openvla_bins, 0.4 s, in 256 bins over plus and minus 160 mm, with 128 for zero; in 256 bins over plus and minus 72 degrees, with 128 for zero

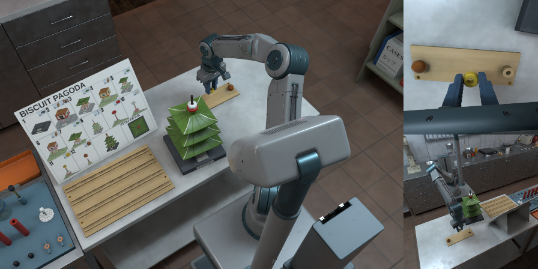R 37 -182 1498, 1 57 82, -74 55 -38, 23. Base. Camera 1195, -1 -58 -82

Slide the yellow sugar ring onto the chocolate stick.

114 122 43 128 128 128 50 128 128 128
